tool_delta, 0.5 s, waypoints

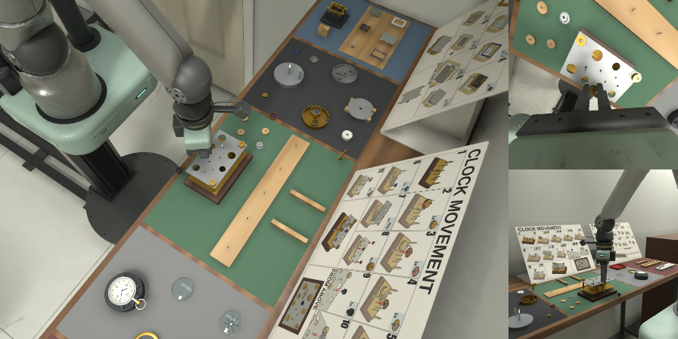R -101 659 385, 0 100 1, 8 1 -100, 13. Base. Camera 1586, 1 89 46, 100 -1 0

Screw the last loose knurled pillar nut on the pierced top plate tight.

R500499500500500517515 B500500500
